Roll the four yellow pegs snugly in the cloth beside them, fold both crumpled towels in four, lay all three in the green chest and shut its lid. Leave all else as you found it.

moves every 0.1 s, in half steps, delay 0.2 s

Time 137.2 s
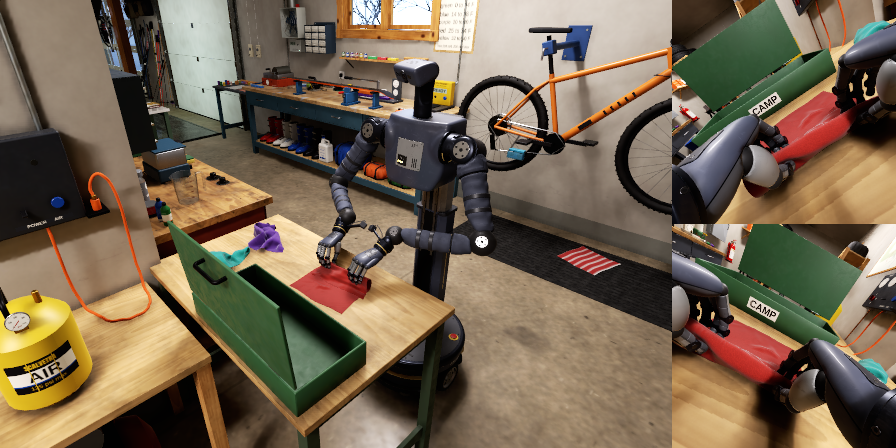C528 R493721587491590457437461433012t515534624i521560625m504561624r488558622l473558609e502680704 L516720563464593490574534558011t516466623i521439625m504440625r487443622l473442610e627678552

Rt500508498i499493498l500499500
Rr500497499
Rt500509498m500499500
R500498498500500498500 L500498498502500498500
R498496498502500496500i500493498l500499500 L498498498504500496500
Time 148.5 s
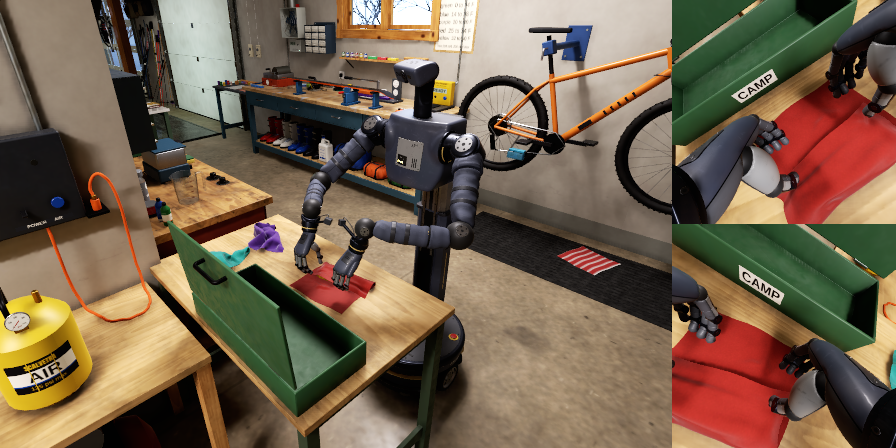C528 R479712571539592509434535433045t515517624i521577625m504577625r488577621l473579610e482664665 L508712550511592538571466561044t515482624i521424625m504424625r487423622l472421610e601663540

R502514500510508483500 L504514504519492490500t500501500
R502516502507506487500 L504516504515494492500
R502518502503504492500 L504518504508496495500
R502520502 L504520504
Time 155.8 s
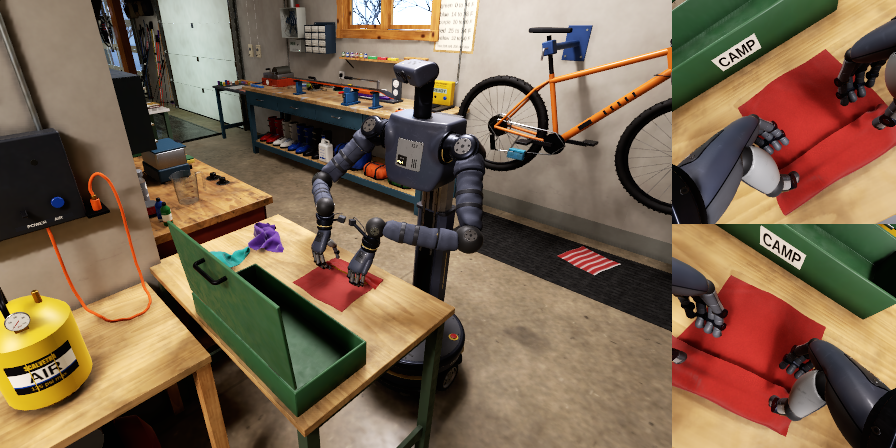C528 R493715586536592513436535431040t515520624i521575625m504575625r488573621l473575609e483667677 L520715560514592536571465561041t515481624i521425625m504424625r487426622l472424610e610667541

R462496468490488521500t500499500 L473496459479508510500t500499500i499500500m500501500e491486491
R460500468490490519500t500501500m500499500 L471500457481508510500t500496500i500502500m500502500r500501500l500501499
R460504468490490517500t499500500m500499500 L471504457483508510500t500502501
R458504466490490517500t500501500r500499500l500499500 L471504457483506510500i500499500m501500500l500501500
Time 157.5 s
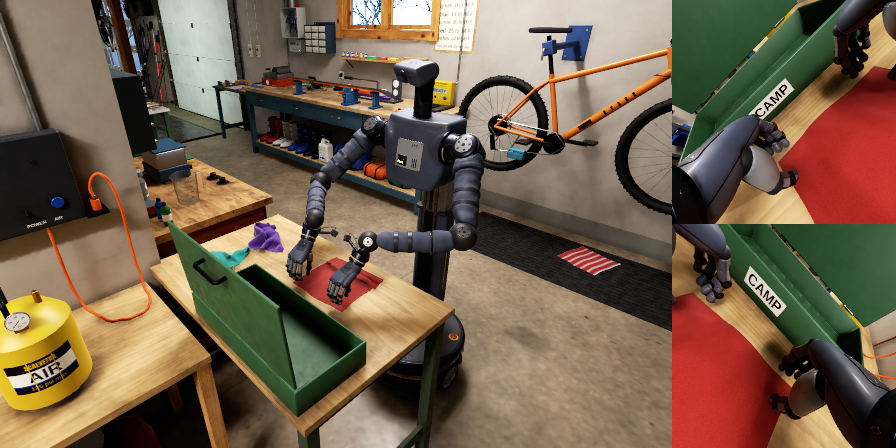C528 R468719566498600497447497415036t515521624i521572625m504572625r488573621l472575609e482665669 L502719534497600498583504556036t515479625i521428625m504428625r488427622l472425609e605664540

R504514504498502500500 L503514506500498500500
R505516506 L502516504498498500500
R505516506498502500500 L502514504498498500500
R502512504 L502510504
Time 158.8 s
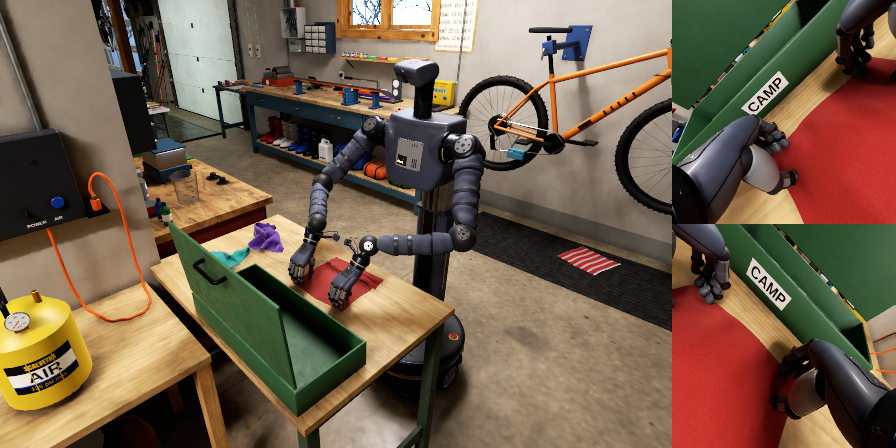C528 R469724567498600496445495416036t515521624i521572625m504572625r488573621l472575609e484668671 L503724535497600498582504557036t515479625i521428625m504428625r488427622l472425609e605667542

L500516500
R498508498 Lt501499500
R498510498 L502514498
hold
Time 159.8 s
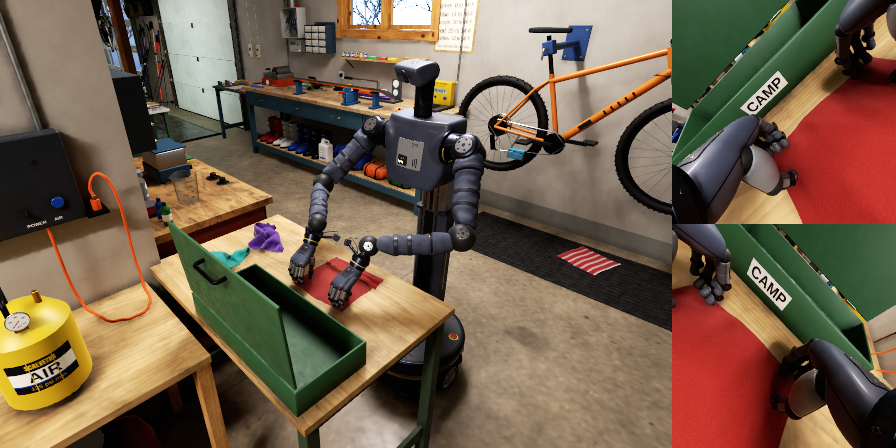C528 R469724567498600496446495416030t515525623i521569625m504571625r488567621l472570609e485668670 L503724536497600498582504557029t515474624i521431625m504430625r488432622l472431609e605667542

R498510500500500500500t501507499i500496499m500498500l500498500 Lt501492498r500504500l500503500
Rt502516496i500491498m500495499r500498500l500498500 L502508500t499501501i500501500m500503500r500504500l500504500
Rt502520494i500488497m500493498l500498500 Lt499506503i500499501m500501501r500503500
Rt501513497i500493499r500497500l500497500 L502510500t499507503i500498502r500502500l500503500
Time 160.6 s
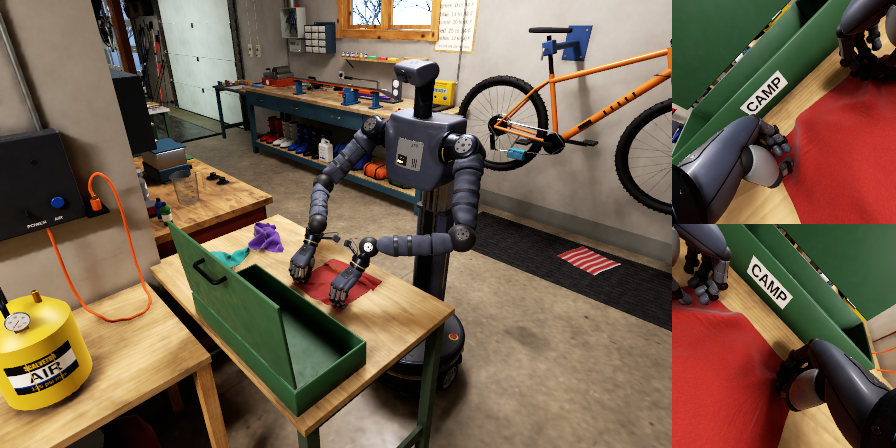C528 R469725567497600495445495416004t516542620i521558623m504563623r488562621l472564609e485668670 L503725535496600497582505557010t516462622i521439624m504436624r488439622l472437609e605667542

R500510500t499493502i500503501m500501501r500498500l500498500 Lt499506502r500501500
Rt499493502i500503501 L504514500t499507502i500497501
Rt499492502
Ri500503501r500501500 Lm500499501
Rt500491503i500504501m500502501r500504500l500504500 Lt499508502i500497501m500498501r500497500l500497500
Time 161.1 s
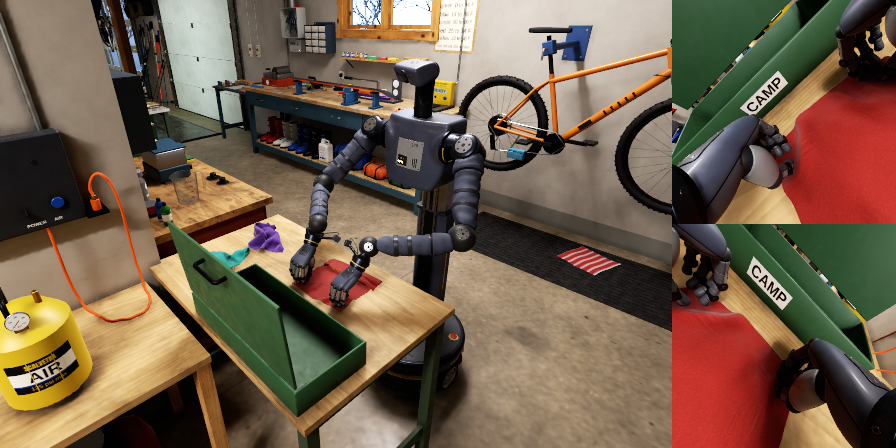C528 R469725567497600495445494417009t515538621i521560624m504563624r488559621l472561609e485668670 L503725535496600497582505557011t516463622i521438625m504436625r488440622l472438609e605667542

Rr500505500l500505500 Lm500499501r500495500l501495500
Rr500505500l501506500 Lr500495500l501495500
Rt500495502i500501501r500498500l501498500 Lt500504501i500499500r500503500l500503500
Rt500501500i500498500m500499500 L504512500t500499501i500502500m500501500
Rt501507498i500495498m500497499r500496500l500496500 Lt501495499i500504499m500502499
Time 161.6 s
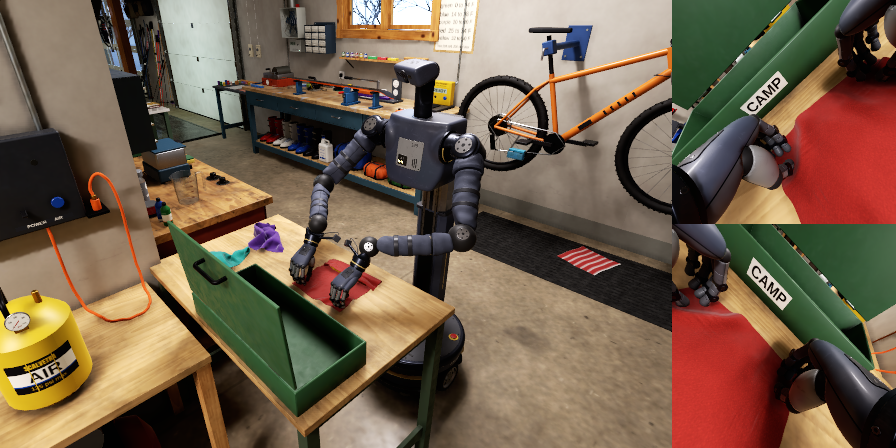C528 R469725567497600495445494417012t515537622i521563625m504564625r488564621l473566609e485668670 L503725535496600497582505557012t515464622i521438625m504436625r488436622l473434610e605667542

R498510504t501508498i500494498l500498500 Lt501494499
R498510502t502514495i500492497m500496499r500499500 L502514498t501488496i500507498m500504499r500501500l500501500
Rt501512495i500493498m500496499r500499500
R500508502t501513495i500492498m500496500r500498500l500499500 L504512500t501487494i500508497m500505499r500501500l500502500
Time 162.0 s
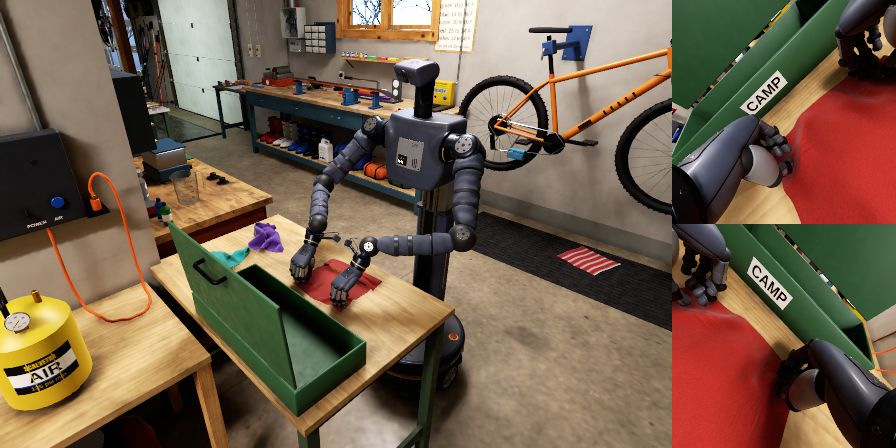C528 R469725567497600495445494416000t516545620i521558623m504561623r488560621l473562609e485668670 L503725535496600497582505557002t516457621i521442623m504439624r488441621l472439609e605667542

Rt501513494l500498500 Li500508497m500504499r500502500
R500510502t502512495i499491497m500496499r500498500l500498500 Lt502489495i499509497m500504499l501502500
Ri499491497m500496499r500497500l500497500 Lr500502500
Rt503510496i499490497 L504512502i499510497m500502500l500501500
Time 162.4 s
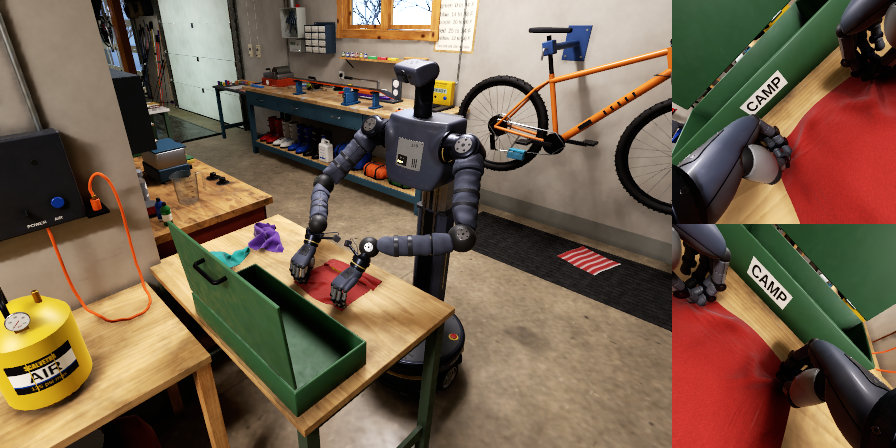C528 R469725568497600495445494417000t515550618i521556623m504557623r488558621l473560609e485668671 L503725535496600497582505557000t516451619i521443623m504444622r488443622l472441609e605668542

Rl500498500 L504514500t502489495i500511497m500502500r500502500l500502500
R498510502t503511495i500489496m501496499r500499500l500498500
Rr500498500 L504516500i500512496m500503499r500502500l500502500
R500510502t503512494i499488496 Lt503488495i499512496
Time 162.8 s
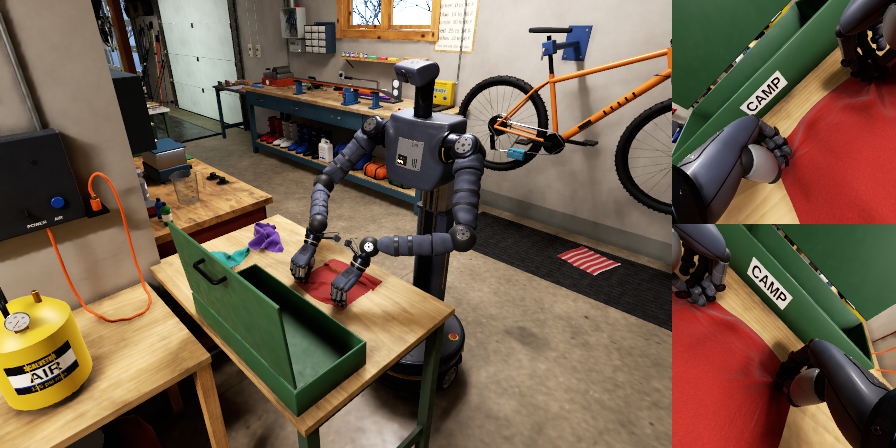C528 R470725568497600495445494417000t515550619i521556624m504556623r488556621l472558609e485668671 L503725535495600497582505557000t515450619i521443624m504445623r488444622l472442610e605668542

Rl500499500 Ll500501500
Rm500496498 Li499512495m501503499r500501500l500501500
Ri499487495r500499500l500499500 Lt503487494i499513496r500502500l500502500
Rt503513494m500495499 Li499513495
hold
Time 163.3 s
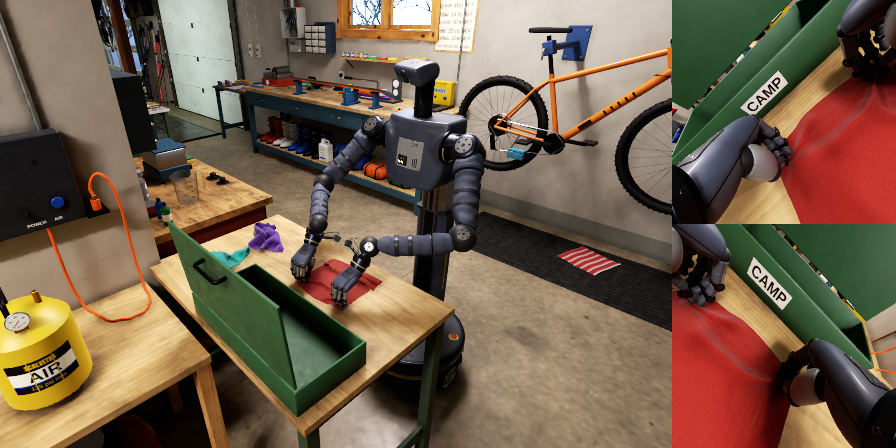C528 R470725568497600495445494417000t515550619i521556624m504555624r488553621l472555609e485668671 L503725535495600497582506557000t515450620i520444625m505447623r488448622l472446610e605668542

Li500514494m500503499
Rt503514493r500499500l500499500 Li500514495
Ri499486495
L504516502
Rm500495498 Lt503486493m500503499r500501500l500501500
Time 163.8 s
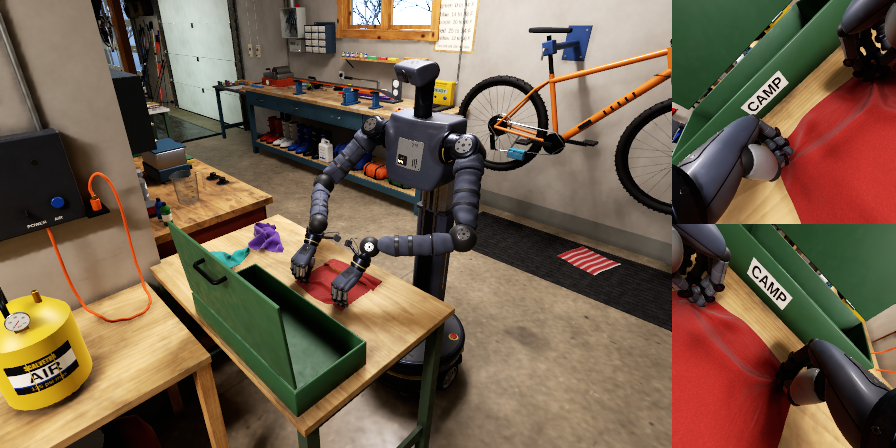C528 R470725568497600495445494417000t515550620i520556625m504554624r488552621l472554609e485668671 L503725535495600497582506557000t515450620i522444625m504447623r488448622l472446610e605668542

Rl500499500
Rt503515493
R498506502 L504512502i498514494m500503499
R498498504r500499500 L504504504
R501486506i500485494m500494498 L506492503
R503474506t503515492 L509480505m500503499
R507466509r500499500l500499500 L511468507
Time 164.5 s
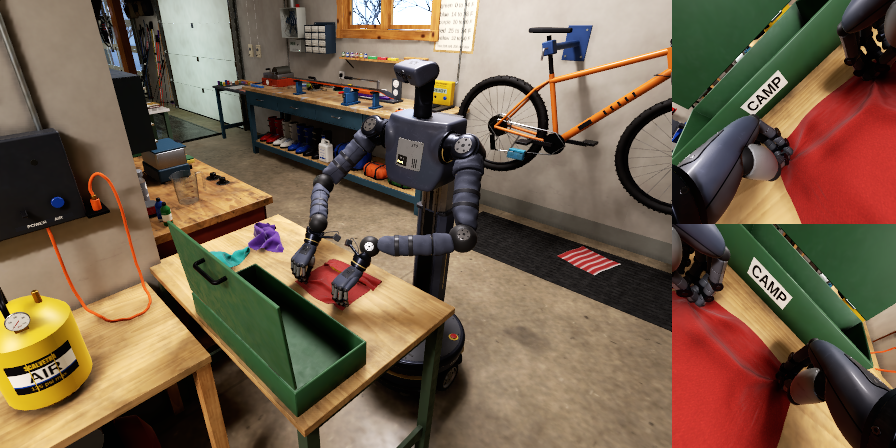C528 R470723569498600496445495417000t515550620i521555625m504554624r488551621l472553609e485668672 L504724536497600498582504557000t515450620i522445625m504448623r488449622l472447609e606667542

R509466513t503516492 L513466511500498502500
R512468517498502500500 L513466513
R514470517i498486494 L516468514500498502500
R514470519496502500500 L518470516498498504500
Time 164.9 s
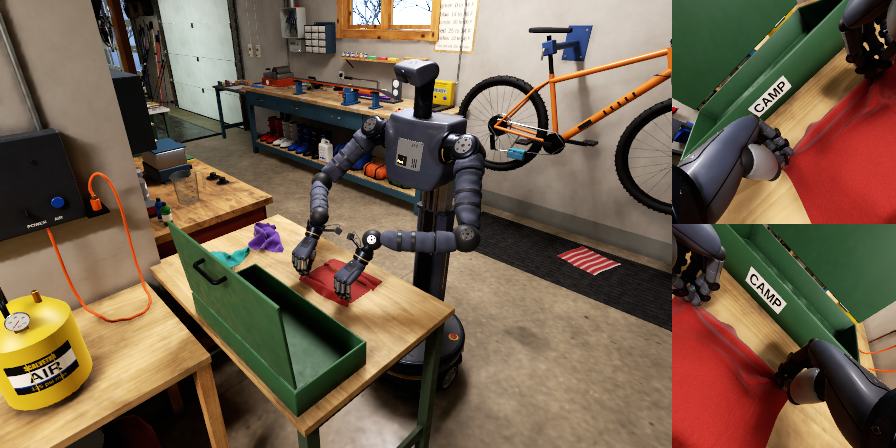C528 R472716572497600495445494417000t515550620i522555625m503554624r488550621l472552609e483667675 L507716538495600498581505558000t515450620i522445625m504448623r488449622l472447609e609666540

R516470520496502500500 L520472518
R519472522496502500500m501494497 L520472520500498502500
R519474522 L522472520500498504500
R519476522498502498500 L522476520500498504500
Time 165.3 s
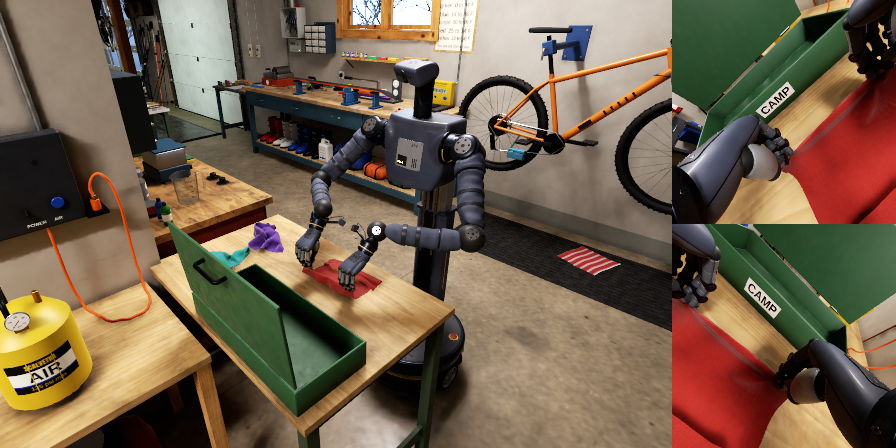C528 R475710575497600492444492418000t514550620i521555625m504554624r488550621l472552609e482667680 L510711542493600497581507559000t515450620i522445625m504448623r488449622l472447609e613666540

R519478524496502500500 L522478520498498504500e518496496
R521482524496502502500 L523482522498498504500t503485493e518498496
R521484526496502502500 L523484524498498504500e518500500
R523484524494502501500 L525484525498498504500m501504499r500501500l500501500
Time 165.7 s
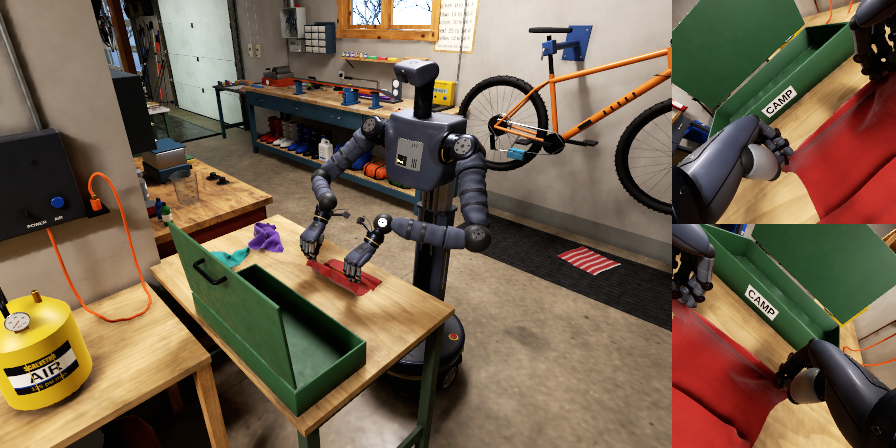C528 R480705581496599489442489419000t514551620i521555625m504553624r488550621l472552609e482667685 L516705547489599496579511560000t515449620i522445625m504448623r488449622l472447609e617666539

R525484525494502503500t504515492 L525484525496498504500i498515494
R521488522496502502500e498498520 L521488522496498504500
R511494511498500500500 Lt503485492
L502500502m500504498
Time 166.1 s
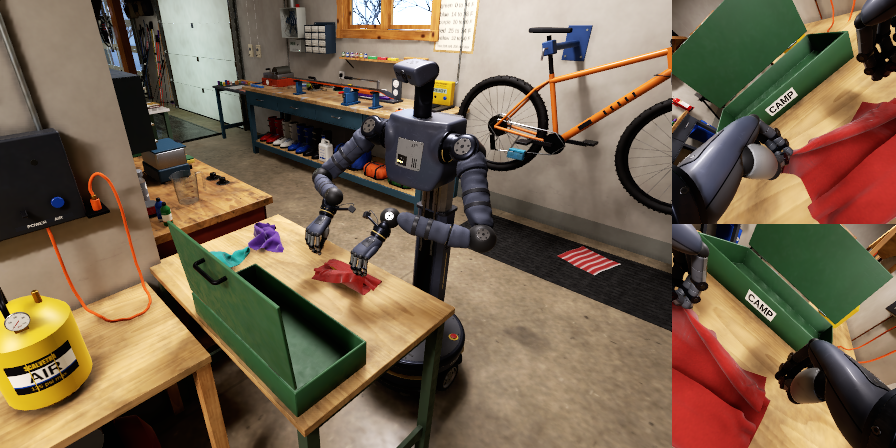C528 R484702586494599485441485420000t514551620i521555625m504553624r488550621l472552609e483667691 L520702552486599494578515561000t515450620i520444625m505448624r488450622l472448609e621667540

hold
R500500500t503510496i499488496m500497499 L500500500
Rt502501499i500494498m500499500
Rt501498500i500495499m500501500r500501500l500501500
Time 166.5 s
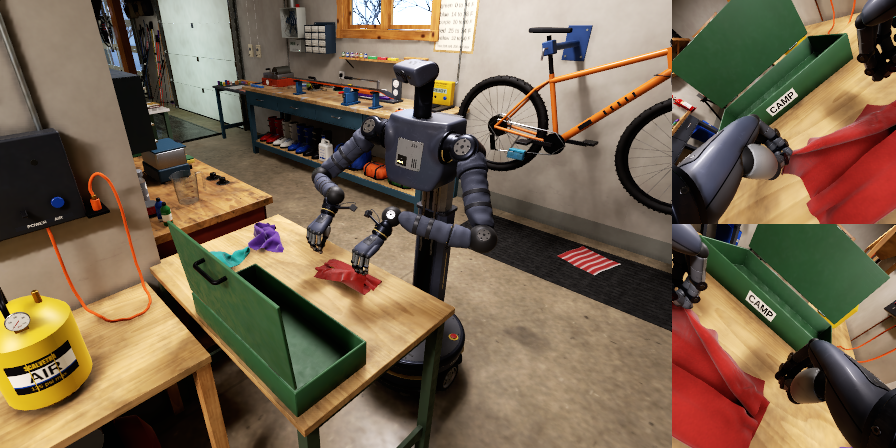C528 R484702585495599485442485420000t514551620i521555625m504553624r488550621l472552609e482667691 L520702552486599494578515561000t515450620i520444625m504448624r488450621l472448609e622667540

R500502498502500500500t501495501i500497499m500501500r500502500l500502500
R502506496506500497500t500488502i500503500m500505501r500507500l500505500
R503508492511498493500t500485503i500505501m500506502r500508500l501506500
R503510492515498490500t500485503i500508501m500507501r500509500l500508500
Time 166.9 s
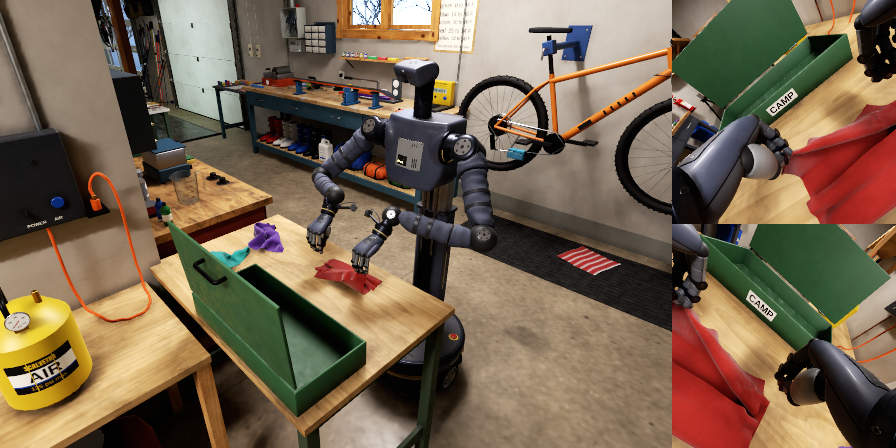C528 R485702585495599487441487420000t514545621i522555625m504555625r488553621l472555609e482667690 L520702552486599494578515561000t515450620i520444625m504448624r488450621l472448609e622667540

R505510489517498490500t500490501i500507500m500506500r500507500l500506500
R505512489519498490500t500493501i500505500m500506500r500506500l500507500
R505514489519498490500t500494501i500506500m500507500r500506500l500508500
R503516490519498488500t500495501r500505500l500507500
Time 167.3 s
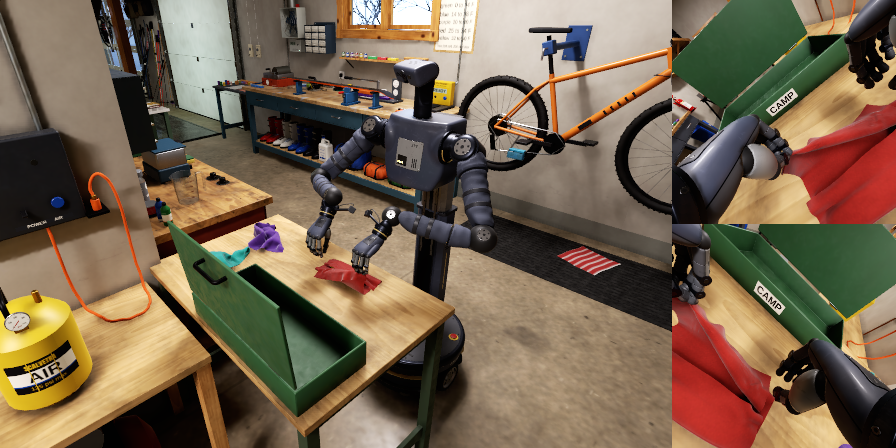C528 R486705584503600500442501418018t514530624i522564626m504563625r488563621l472563609e481666683 L520702552486599494578515561000t515450620i520444625m504448624r488450621l472448609e622667540

R503516492519498488500t501493500i500506500m500507500r500507500l500508500
R503516492519496490500t501497500i499503499m500503500r500504500l500504500
R503516492519496490500t501493500i499507499m500507500r500508500l500507500
R501516494517498490500t500497500i500503499m500503499r500504500l500503500
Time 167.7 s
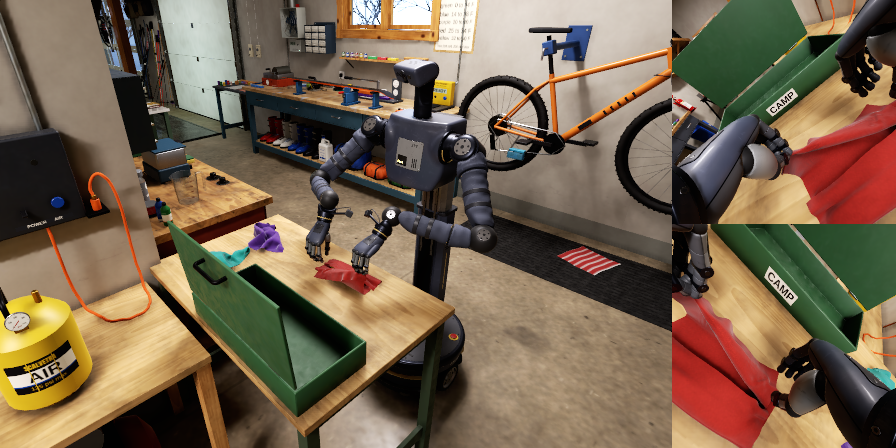C528 R487709582512598516445520419032t515523624i521570626m504570626r488571621l472573609e481665675 L520702552486599494578515561000t515450620i520444625m504448624r488450621l472448609e622667540

R499518494517498490500t500492500i500508500m500508500r500508500l500508500
R500520496517498490500t500496500i500504500m500504500r500503500l500504500
R500518496513498493500t500493500i500507500m500507500r500506500l500507500
R500518498510500495500
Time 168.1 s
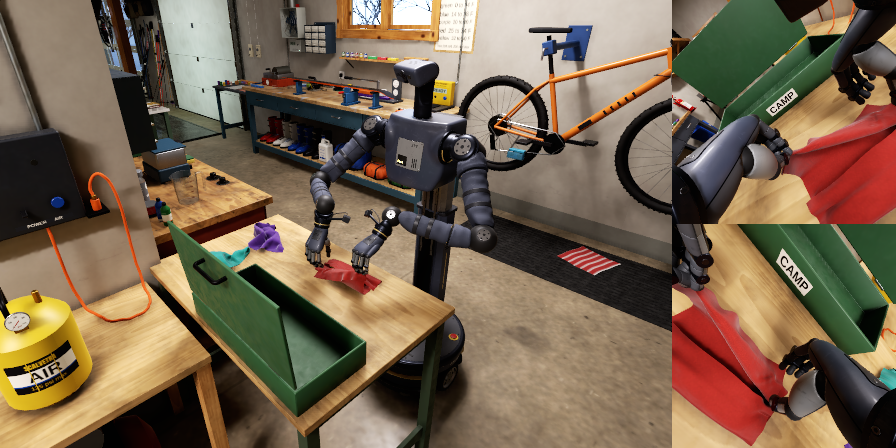C528 R487712581518594527448533421046t515517624i521577625m504577625r488578621l472580610e482664668 L520702552486599494578515561000t515450620i520444625m504448624r488450621l472448609e622667540

R500520500
R500520500
R500522502
R500522502
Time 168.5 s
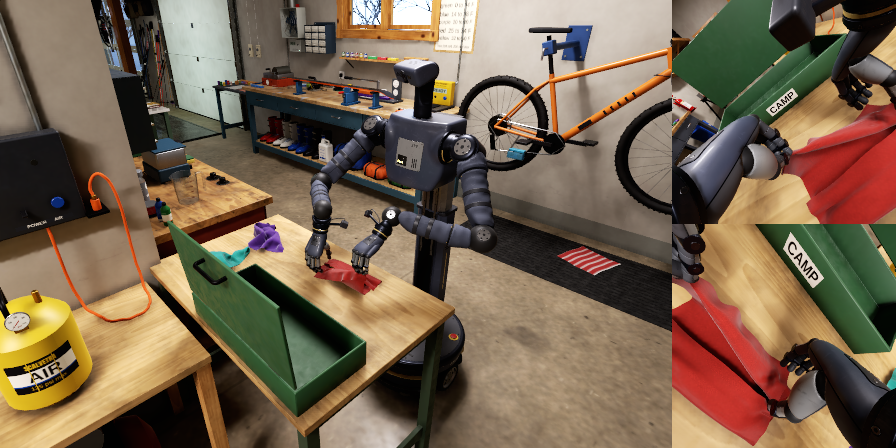C528 R487717581520593531449538423054t515512624i521581625m504582625r488581621l472584610e483665666 L520702552486599494578515561000t515450620i520444625m504448624r488450621l472448609e622667540

R500522500
R500518500
R500512500
R500508500
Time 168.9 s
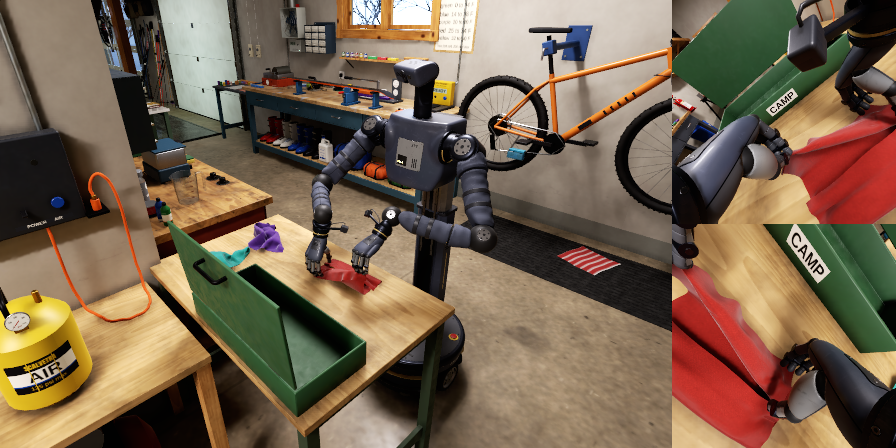C528 R487721581520593531449538423054t515512624i521581625m504582625r488581621l472584610e484666666 L520702552486599494578515561000t515450620i520444625m504448624r488450621l472448609e622667540

hold
hold
R500502500 L498502498
R498502498 L495502494
R494502497498500500500 L491504491500500498500
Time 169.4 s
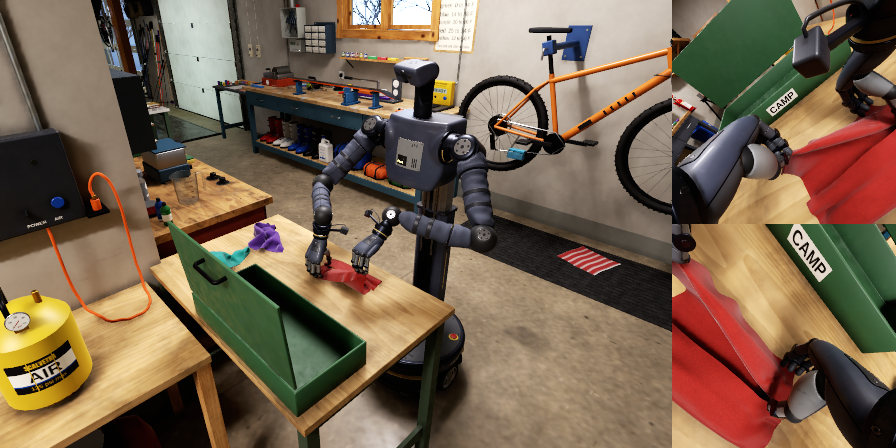C528 R487721581520593531449537422054t515512624i521581625m504582625r488581621l472584610e485667666 L520702552486599494578515561000t515450620i520444625m504448624r488450621l472448609e621667540

R489502495496500502500 L487506489502502498500
R485502496496500502500i500502501 L485510488502502498500
R485502496496500502500 L484510486502502498500
R485502494496500502500 L484510484502502496500
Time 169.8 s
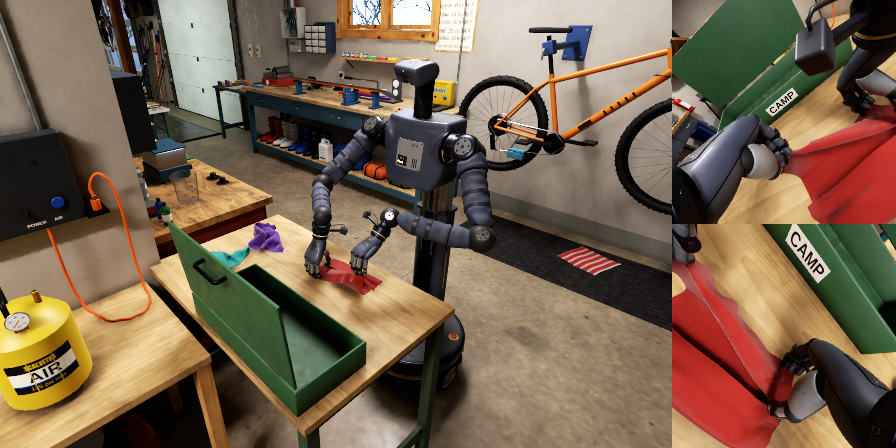C528 R485722580519594529449535422053t515512624i521580625m504581625r488581621l472584610e484666666 L518704549488599494579513560000t515450620i520444625m504448624r488450621l472448609e620667540

R487504493496500502500i500503500 L484510484
R487504493496500502500i500504500 L484512486502500498500
R485504496496500502500 L484512486502500498500
R483504494496500502500i500505500e494494501 L484512486502502496500
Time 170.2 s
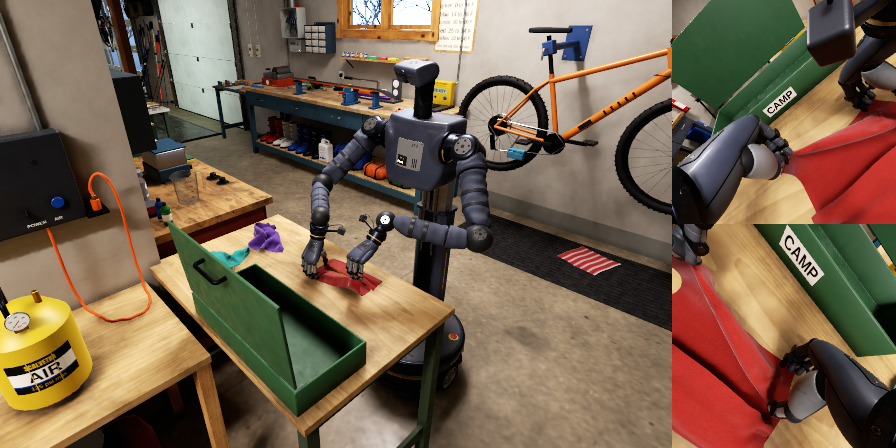C528 R482722579517595526448531420053t515512624i521579626m504581625r488581621l472584610e484666666 L514706546490599496579511560000t515450620i520444625m504448624r488450621l472448609e617666539

R485504494496500502500i500505500 L484514486
R485504494498500502500 L485516488502502498500
R485504494496500504500i500505500 L487514487502502496500
R485504494 L487514487
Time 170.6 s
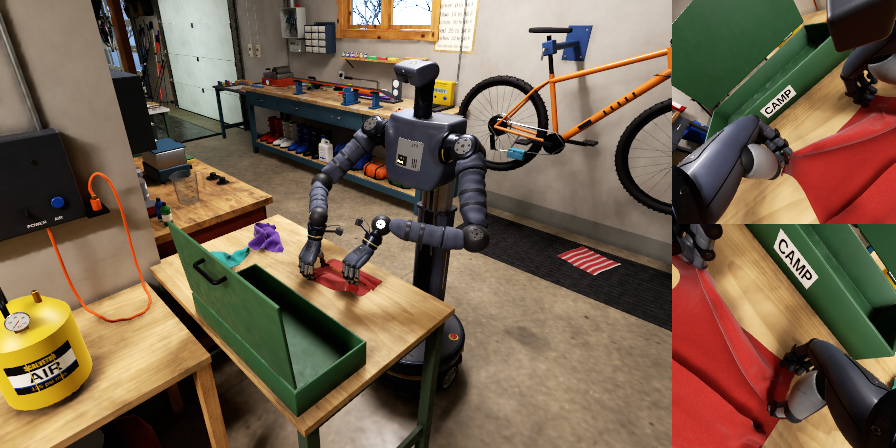C528 R479722577516596523448528419054t515512624i521580625m504581625r488581621l472584610e483665666 L511709543492600497580508559000t515450620i520444625m504448624r488450621l472448609e614666539

R487504495496500502500 L487514487
R487504493496500502500 L487516487500500498500
R485504494496500502500 L487516487
R485504494496500502500 L489516487
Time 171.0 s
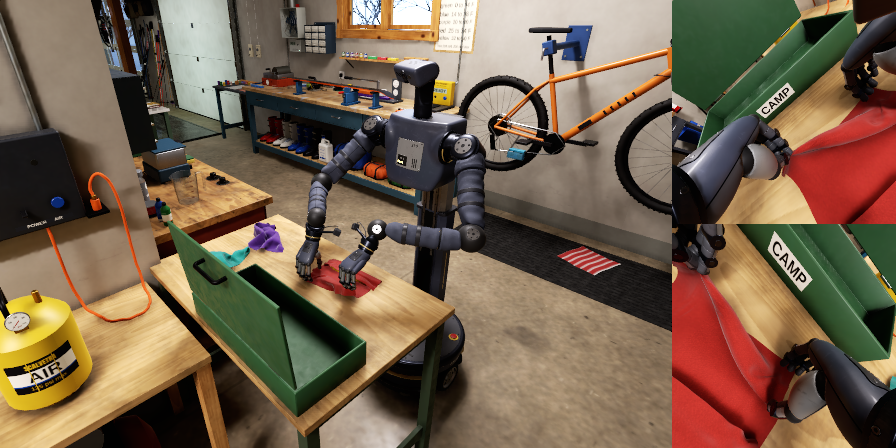C528 R476722576513597520447524418055t515512624i521582625m504582625r488581621l472584610e483665667 L509713540494600498581506558000t515450620i520444625m504448624r488450621l472448609e611666540

R485504494 L489518487500502498500
R487504493498502502500 L489518489
R487504493496502502500 L489518489
R485504496496500502500 L489518489500500498500
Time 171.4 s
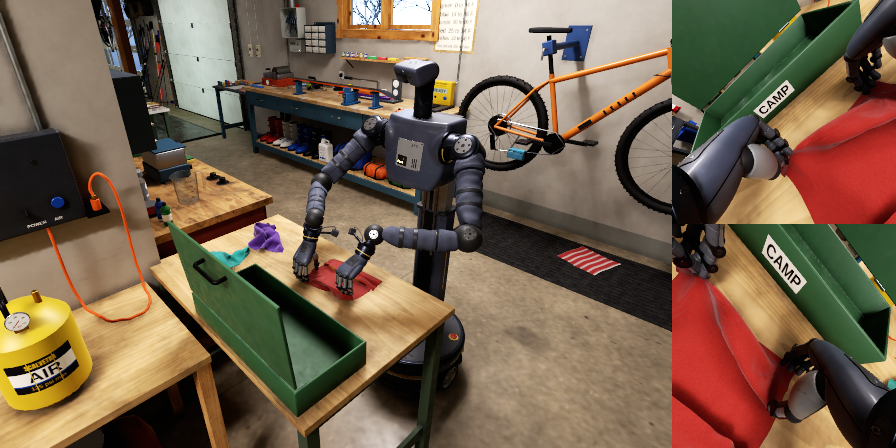C528 R473723574512598517447521418055t515512624i521582625m504582625r488581621l472584610e483665666 L506716538495600498581505558000t515450620i520444625m504448624r488450621l472448609e609666541

R485504496496500502500 L489518489
R487504493496500502500i499502500 L489518489
R489504493498500502500 L491516491e490496499
R491504495498500502500 L493512493500502498500
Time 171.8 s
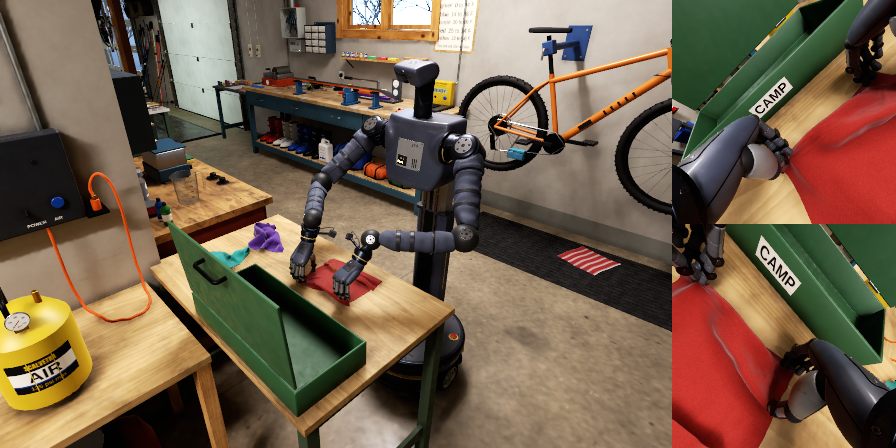C528 R471723573510598514446517417055t515512624i521583625m504582625r488581621l472584610e483665667 L504720536496600498582504558000t515450620i520444625m504448624r488450621l472448609e606667542

Ri500501500 L495508494
R498504500 L498504500502500500500
hold
L500500500
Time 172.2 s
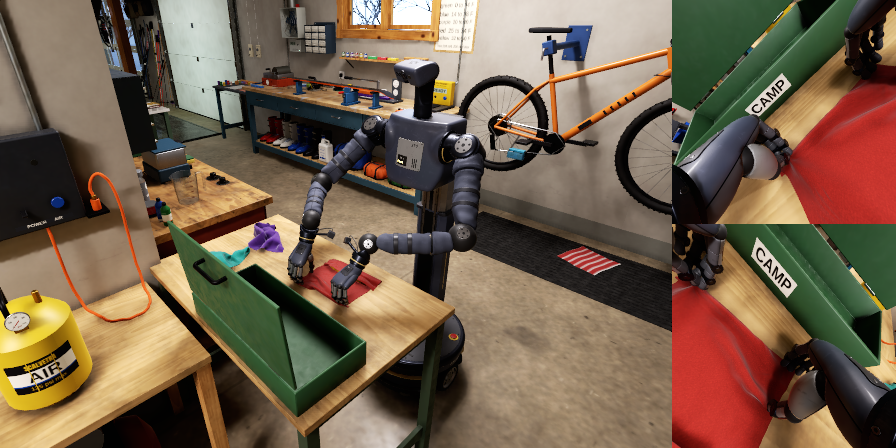C528 R469723572509599513446515417055t515512624i520582625m504582625r488581621l472584610e483665666 L503722535497600498582504557000t515450620i520444625m504448624r488450621l472448609e605666541

Ri500501500
hold
R500502502498500502500i501501500
R500504502496500502500
R500504502490500505500
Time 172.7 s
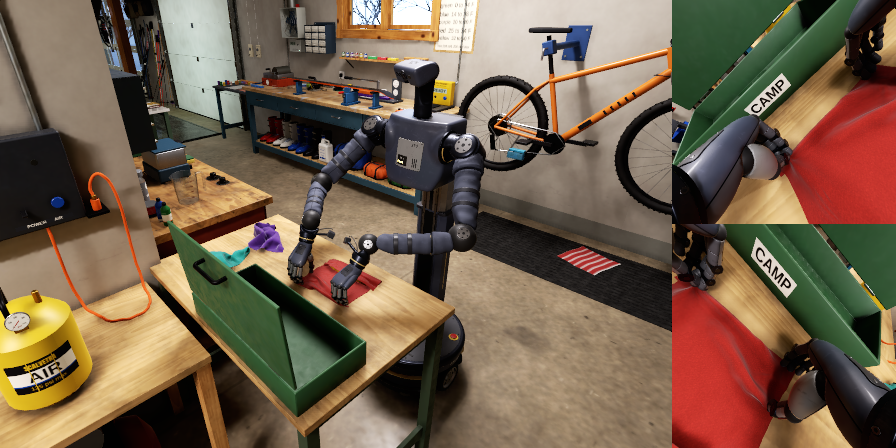C528 R469723572507599512446514417055t515512624i521582625m504582625r488581621l472584610e483665667 L503722535497600498582503557000t515450620i520444625m504448624r488450621l472448609e605666541

R502504504485500510500
R504504504483500512500
R502502504485500510500i499500500
R502502504489500507500i499499500
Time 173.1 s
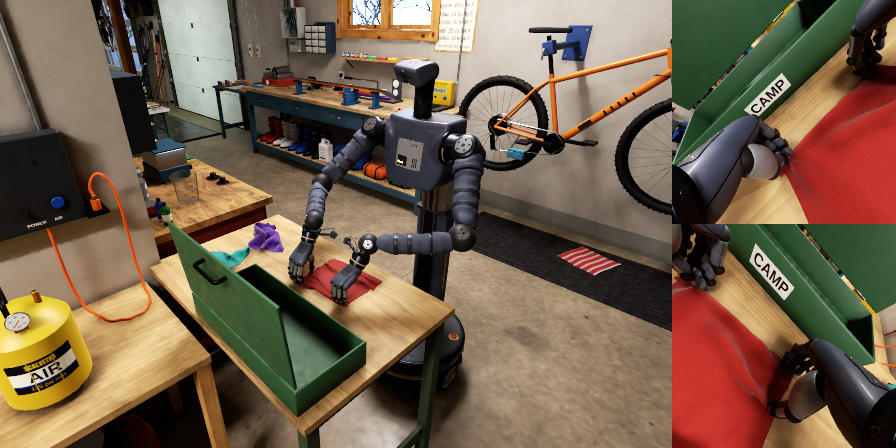C528 R469724572502600503446503416055t515512624i522583625m504582625r488581621l472584610e484668672 L503722535497600498582503557000t515450620i520444625m504448624r488450621l472448609e605666541

R500502502492500505500
Ri500499500
hold
hold
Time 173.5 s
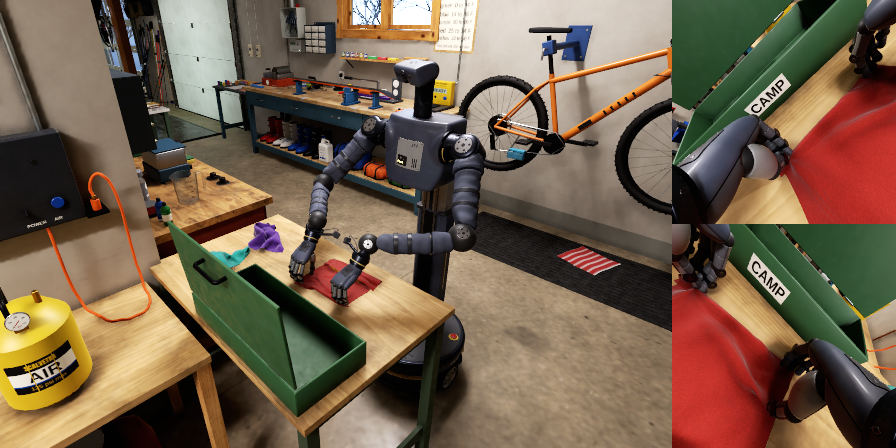C528 R469724572498600497446496416055t515512624i521582625m504582625r488581621l472584610e485669675 L503722535497600498582503557000t515450620i520444625m504448624r488450621l472448609e605666541

hold
R500506500
hold
R500508500t500501500
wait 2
Rt500503500i500499500m500499500r500495500l500494500
Rt501510500i500495500m500498500
R502508502t500504500i500498500m500499500
Rt501512499i500495500m500497500r500497500l500498500
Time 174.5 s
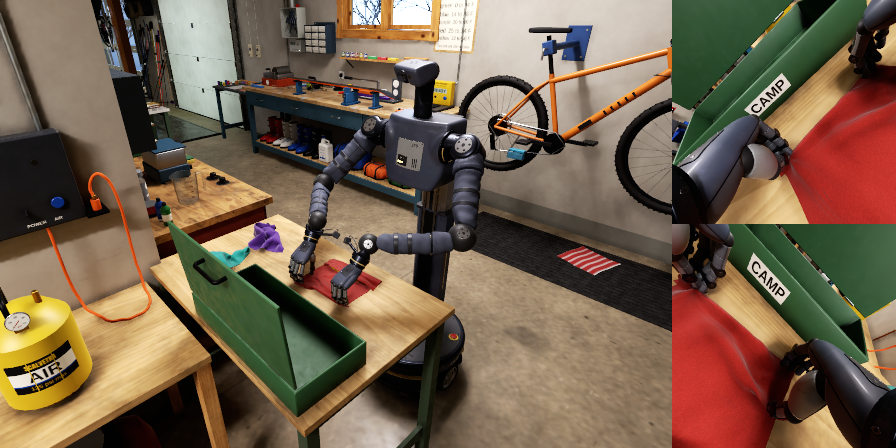C528 R469724572498600497446496416054t515512624i521581625m504581625r488579621l472581610e485669675 L503722535497600498582503557000t515450620i520444625m504448624r488450621l472448609e605666541

Rt500502500i500499500m500499500l500498500
Rt501509500i500495500m500497500r500497500l501497500
Rt500499500i501500500m501500500l501499500
Rt501506500i500497500m500498500r500497500l500498500
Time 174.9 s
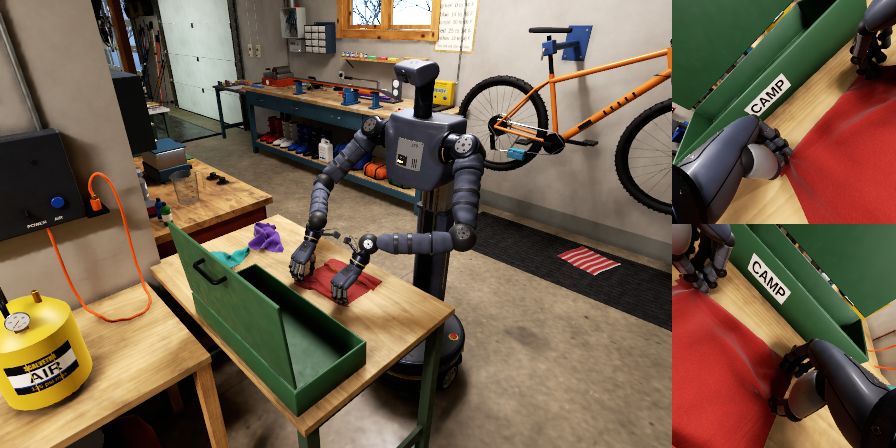C528 R470724572498600497446496416043t515518624i521575625m504578625r488573621l473576610e485669675 L503722535497600498582503557000t515450620i520444625m504448624r488450621l472448609e605666541

R498510500t500502500m500497500r500499500l500500499
Rt500504500m500499500r500498500l500498500
Rt501512498i500494499m500497499r500498500l500497500
R500508500t500502500i500499500m500499500r500499500l500498500
Rt501508499i500496500m500497500r500497500l500497500
R500508500t501508499i500496500m500497500r500497500l500497500
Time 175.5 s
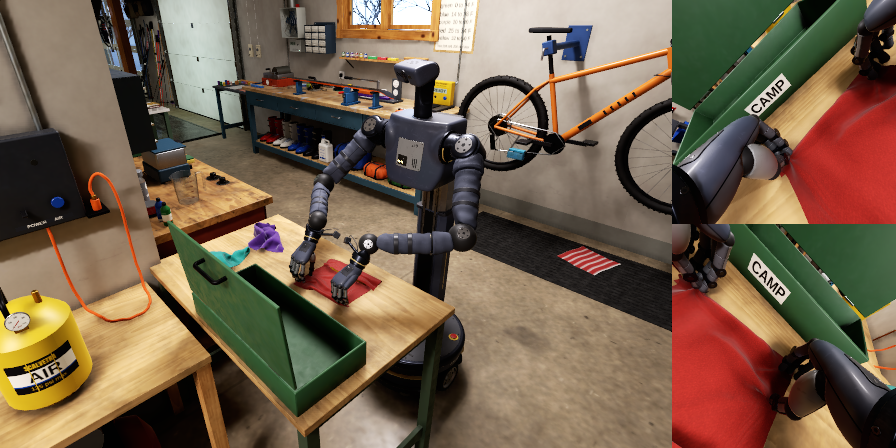C528 R469724572498600497446496416034t515524623i521570625m504575625r488571621l472573609e485669675 L503722535497600498582503557000t515450620i520444625m504448624r488450621l472448609e605666541

R500508502t501514497i500492498m500495499
Rt501514497i500493498m500495499r500497500l500497500
R500508500t501512497i500493498m500495499r500497500l500497500
Rt500506499i500496500m500496500r500496500l500496500
